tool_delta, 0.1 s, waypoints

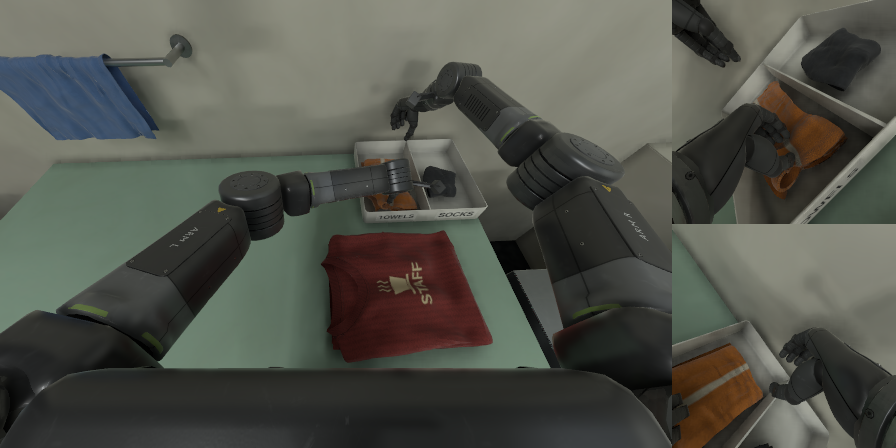R 207 433 637, -2 100 5, -47 -5 88, 43, tips 15 18 125, 21 76 125, 4 76 125, -12 77 122, -27 79 109. L 174 548 468, 1 100 6, -25 6 -97, 23, tips 14 -28 124, 21 -66 124, 4 -66 124, -12 -68 121, -27 -68 109. Base. Head 0 54. Camera 576, 0 84 55, 100 0 0

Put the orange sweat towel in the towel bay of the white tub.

R500500500500500500501t500500500i500500500m500500500r500500500l500500500 L500505505499500498519t500513501i501493501m501493501r500493500l500495500 B500500500 E496497
